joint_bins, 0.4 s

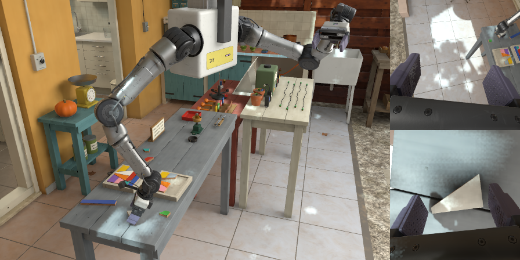R joints -29 54 -37 86 28 -62 -5, 17 -517 890, -38 -32 -87, -65 76 0, 91. L joints 62 31 -31 103 -80 88 -27, 517 105 1542, 1 -82 -57, -100 0 -1, 94. Torso joints 689. Base. Camera 946 -1261 1801, -57 71 -42, 78 62 -1

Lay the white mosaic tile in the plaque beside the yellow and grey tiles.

129 127 128 126 128 128 127 186 128 128 128 128 128 128 128 255 128 128 128 128
